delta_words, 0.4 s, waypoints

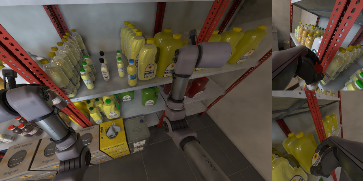R 227 238 450, -40 61 68, 86 0 50, 46, tips 15 16 124, 23 77 126, 5 77 126, -11 40 66, -27 38 60. L -418 289 278, 7 61 79, 100 0 -9, 26, tips 15 -26 124, 22 -66 125, 5 -68 125, -12 -43 56, -28 -40 50. Base. Camera 1632, 0 74 67, 100 0 0

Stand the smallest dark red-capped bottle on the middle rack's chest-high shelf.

R right 1 open 1t500500500i500500500m500500500r500500499l500500500 L left 1 near 1 ccw 1 close 15t501489497i499506498m500506498r500500500l500501501 B500483500
